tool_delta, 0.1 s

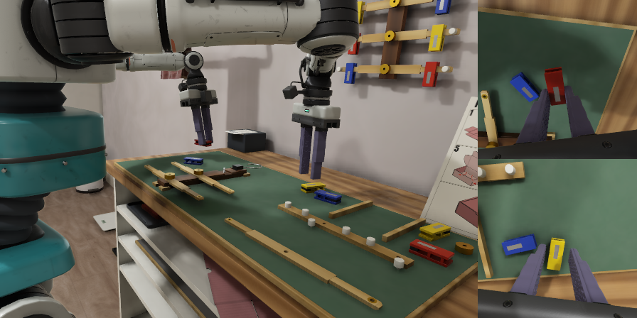R 187 215 796, 0 100 0, -40 0 92, 38. L -102 201 1084, 19 97 -15, 63 0 78, 24. Base. Camera 279, 1 23 97, 100 -4 0

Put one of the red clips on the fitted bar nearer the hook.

R500500499 L504472500509500534494 B500500500
